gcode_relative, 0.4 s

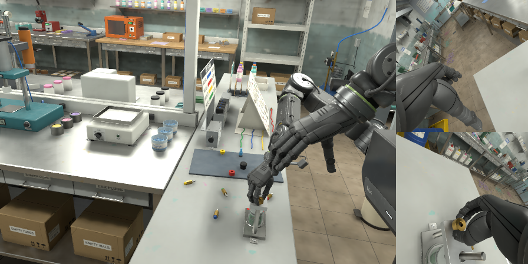R 466 -35 141, -2 -1 -100, 80 60 -2, 19, tips 12 25 104, 20 57 105, 5 57 105, -8 34 51, -17 33 47. L 486 300 455, 0 0 -100, -100 0 0, 81, tips 13 10 103, 18 -89 104, 3 -90 105, -11 -90 102, -24 -88 86. Base. Camera 665 770 719, 0 -91 -41, -100 -3 5

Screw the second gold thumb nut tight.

T1 G91 G1 X0.7 Y0.7 Z0.1 A0.1 B-0.1 C-47.0 S4.2
T1 M100 (thumb) 0.7 0.9 0.3
T1 M100 (ring) 0.1 -0.1 -2.6
T1 M100 (little) -0.9 0.4 -2.8
T2 G91 G1 X-0.3 Y-0.2 Z0.2
